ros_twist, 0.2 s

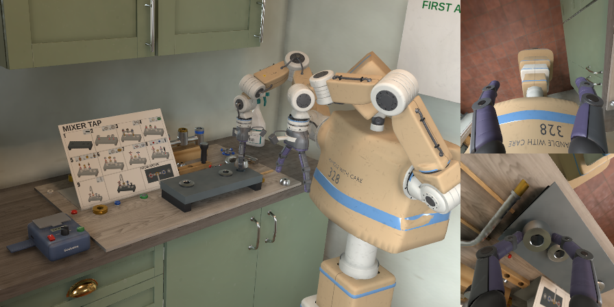R 164 -540 113, 0 0 -100, 55 84 0, 45, tips 0 -32 146, 0 30 146. L 282 -31 273, 0 0 -100, 0 -100 0, 126, tips 0 75 146, 0 -74 147. Base. Camera 1106 1109 864, -44 -82 -35, -89 46 6

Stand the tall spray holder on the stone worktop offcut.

right_twist: {linear: {x: 0.003, y: 0.001, z: -0.021}, angular: {x: 0.00, y: 0.00, z: 0.00}}
right_gripper: {position: 0.030}
right_thumb: {thumb_x: 0.000, thumb_y: 0.000, thumb_z: 0.000}
right_index: {index_x: 0.000, index_y: 0.000, index_z: 0.000}
left_twist: {linear: {x: 0.000, y: 0.000, z: 0.000}, angular: {x: 0.00, y: 0.00, z: 0.00}}
left_gripper: {position: 0.126}
left_thumb: {thumb_x: 0.000, thumb_y: 0.000, thumb_z: 0.000}
left_index: {index_x: 0.000, index_y: 0.000, index_z: 0.000}
cmd_vel: {linear: {x: 0.000, y: 0.000}, angular: {z: 0.00}}
